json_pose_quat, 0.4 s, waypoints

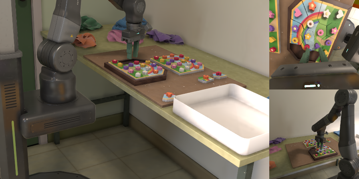R 433 30 86, 0 1 -100, -95 -31 0, 32. Base. Camera -519 -1417 632, 52 77 -38, 84 -54 4
{"arm": {"position": [0.433, 0.030, 0.086], "rotation": [0.002, -0.809, 0.587, 0.003], "gripper": 0.032}, "base": [0.000, 0.000, 0.000]}

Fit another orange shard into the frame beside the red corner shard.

{"arm": {"position": [0.542, -0.098, 0.085], "rotation": [0.001, -0.818, 0.576, 0.000]}}
